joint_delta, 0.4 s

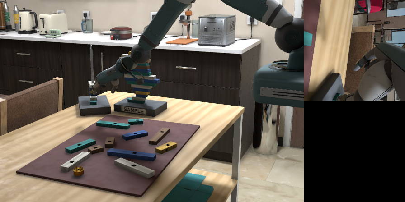R joints -7 52 92 -17 -53, 756 63 123, 48 -43 -76, 69 72 3, 39, tips 15 9 124, 15 84 125, 7 43 74. Torso joints 688. Base. Camera -113 1377 526, 43 -86 -27, -90 -44 -1

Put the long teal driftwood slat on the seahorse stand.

R445479613453542499t500499500i500500500m500500500 B500500500
